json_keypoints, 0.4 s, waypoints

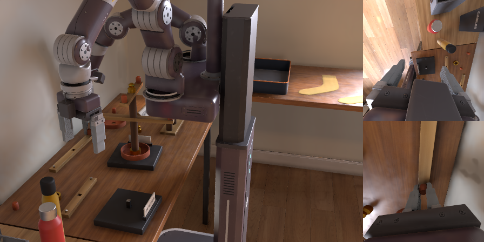R 488 -87 31, 0 -1 -100, 97 24 0, 19. L 140 573 371, 0 0 -100, 95 -32 0, 94. Base. Camera -333 1384 856, 24 -87 -43, -96 -27 -1
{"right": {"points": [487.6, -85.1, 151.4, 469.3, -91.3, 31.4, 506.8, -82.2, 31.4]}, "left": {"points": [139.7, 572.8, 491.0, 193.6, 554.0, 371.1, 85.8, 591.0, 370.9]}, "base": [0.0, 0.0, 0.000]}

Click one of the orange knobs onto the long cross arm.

{"right": {"points": [485.5, -85.1, 141.1, 476.3, -89.1, 21.1, 495.8, -84.4, 21.2]}, "left": {"points": [138.5, 572.8, 491.1, 192.7, 554.0, 371.3, 84.8, 591.0, 371.0]}, "base": [-0.2, 0.1, 0.000]}
